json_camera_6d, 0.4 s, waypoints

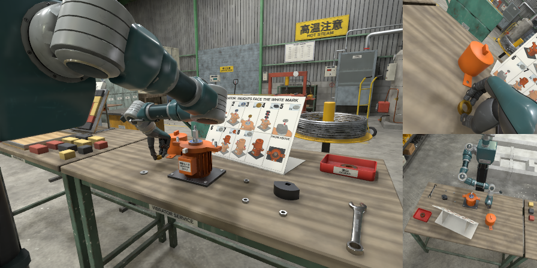R -180 90 952, 4 97 23, 55 -21 81, 22, tips 15 26 125, 25 65 126, 7 63 125, -9 41 58, -21 41 52. Base. Camera 1190, -4 -97 -23
{"arm": {"position": [-0.180, 0.090, 0.952], "rotation": [-0.836, -0.093, 0.541, 0.547, -0.213, 0.809], "gripper": 0.022, "thumb": [0.015, 0.026, 0.125], "index": [0.025, 0.065, 0.126], "middle": [0.007, 0.063, 0.125], "ring": [-0.009, 0.041, 0.058], "little": [-0.021, 0.041, 0.052]}, "base": [0.000, 0.000, 0.000]}

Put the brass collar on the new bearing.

{"arm": {"position": [-0.180, 0.089, 0.952], "rotation": [-0.840, -0.094, 0.535, 0.541, -0.214, 0.813], "gripper": 0.008, "thumb": [0.017, 0.041, 0.121], "index": [0.023, 0.055, 0.123], "middle": [0.006, 0.059, 0.123], "ring": [-0.010, 0.043, 0.056], "little": [-0.021, 0.042, 0.051]}, "base": [0.000, 0.000, 0.000]}
